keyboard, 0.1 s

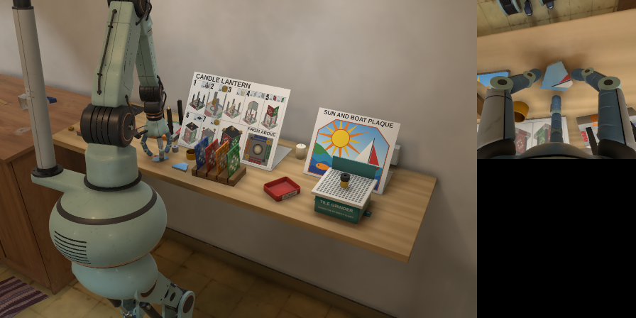R -315 822 1452, 0 100 1, -36 -1 93, 55, tips 0 -35 147, 31 18 146, -31 18 146. Base. Camera 848, -1 51 86, 100 2 0

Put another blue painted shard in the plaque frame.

> x23 thumb 0 1 0
